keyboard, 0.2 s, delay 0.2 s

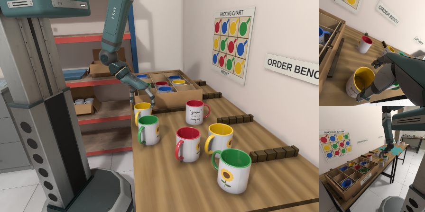R -93 326 783, 5 99 11, 92 0 -40, 92, tips 15 -7 124, 21 100 125, 4 100 126. Base. Camera 442, -2 41 91, 100 5 0

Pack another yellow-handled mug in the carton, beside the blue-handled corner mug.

> a1 f4 x1
